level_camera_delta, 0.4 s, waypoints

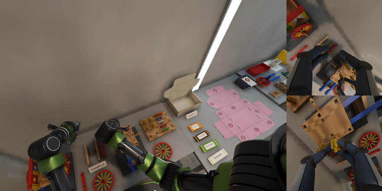R -157 773 305, 1 100 0, -3 0 -100, 7, tips 0 -12 144, 12 15 147, -12 10 145. L -363 672 277, -19 94 30, 34 -22 91, 26, tips 0 22 145, 12 -20 146, -12 -21 146. Base. Head -10 51. Camera 1793, 0 78 62, 100 0 0

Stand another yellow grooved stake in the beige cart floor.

R498511500500500501493t500506498i500490496m500498499 L501500500500500500499t500500500i500500500m500501500 B500500500
